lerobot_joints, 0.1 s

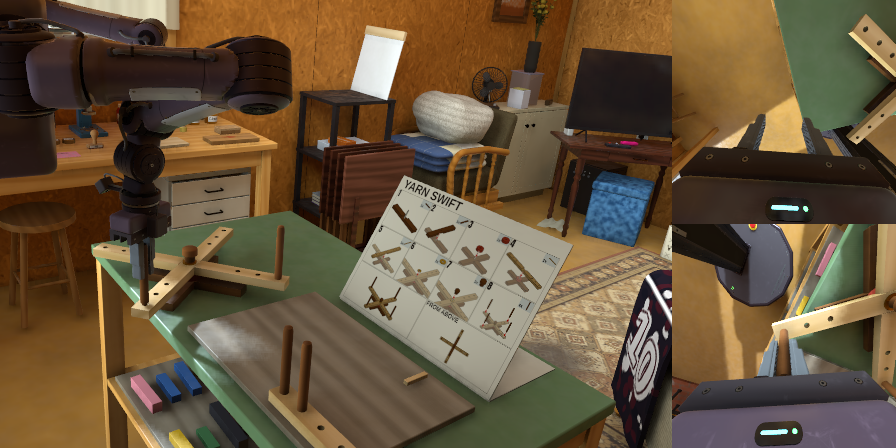R joints 95 26 -118 134 -68 -15 71, 264 -91 124, 1 0 -100, 84 54 1, 15. L joints 111 70 -118 101 -80 5 103, 448 387 205, 0 0 -100, -30 -95 0, 52. Torso joints 842. Base. Camera -63 -1128 647, 55 76 -36, 83 -56 9
{"right_j1.pos": 94.5, "right_j2.pos": 26.2, "right_j3.pos": -118.0, "right_j4.pos": 133.8, "right_j5.pos": -68.1, "right_j6.pos": -15.2, "right_j7.pos": 71.0, "right_grip.pos": 14, "left_j1.pos": 110.7, "left_j2.pos": 70.0, "left_j3.pos": -118.0, "left_j4.pos": 101.4, "left_j5.pos": -80.2, "left_j6.pos": 5.1, "left_j7.pos": 102.7, "left_grip.pos": 47, "t1.pos": 842.5, "forward.pos": 0.0, "left.pos": 0.0, "turn_left.pos": 0.0}

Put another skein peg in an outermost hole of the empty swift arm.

{"right_j1.pos": 93.8, "right_j2.pos": 25.7, "right_j3.pos": -118.4, "right_j4.pos": 133.2, "right_j5.pos": -67.7, "right_j6.pos": -15.9, "right_j7.pos": 70.7, "right_grip.pos": 0, "left_j1.pos": 110.7, "left_j2.pos": 70.0, "left_j3.pos": -118.0, "left_j4.pos": 101.4, "left_j5.pos": -80.2, "left_j6.pos": 5.1, "left_j7.pos": 102.7, "left_grip.pos": 47, "t1.pos": 842.5, "forward.pos": 0.0, "left.pos": 0.0, "turn_left.pos": 0.0}
